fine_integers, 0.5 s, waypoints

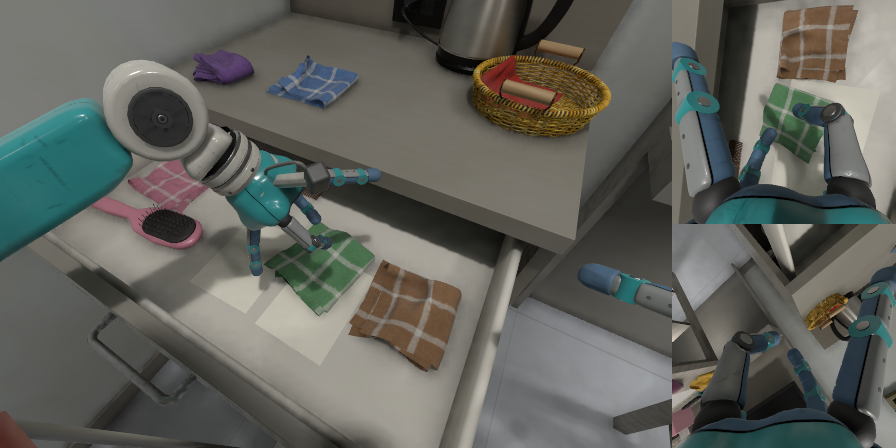R 345 -130 238, 77 18 -61, 59 15 79, 16, tips 0 -15 123, 96 0 109, 0 15 123, -96 0 108. L 353 195 107, 39 -42 -82, -64 -76 8, 30, tips 0 22 123, 96 0 109, 0 -22 123, -96 0 108. Base. Head 31 49. Camera 143 41 411, 56 34 -75, 52 -85 0
34505,-12996,23769,14902,18984,9295,1646,0,-1492,12327,9551,0,10925,0,1493,12334,-9645,0,10832,35279,19511,10678,26024,-9078,7723,3008,0,2166,12278,9559,0,10918,0,-2182,12320,-9605,0,10829,0,0,0,5480,8490

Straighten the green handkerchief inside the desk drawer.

34516,-13004,23761,14903,18986,9295,1638,0,-1526,12306,9668,0,10856,0,1491,12262,-9662,0,10867,35234,17403,8234,29816,-4293,2481,2960,0,2174,12277,9605,0,10894,0,-2120,12317,-9610,0,10822,13,0,1,5460,8463
